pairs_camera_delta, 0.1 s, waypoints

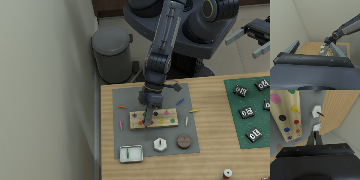R 43 117 1189, -17 94 29, 25 32 -91, 6. L 336 -134 1022, -82 54 -20, -47 -43 77, 110. Camera 1159, -5 -53 -85

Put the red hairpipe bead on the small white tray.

R: position x=-9 y=+21 z=-1 rotation rx=-5.0 ry=+22.3 rz=+2.7 grip=-1 | L: position x=+1 y=+0 z=+0 rotation rx=-0.1 ry=+0.0 rz=+0.0
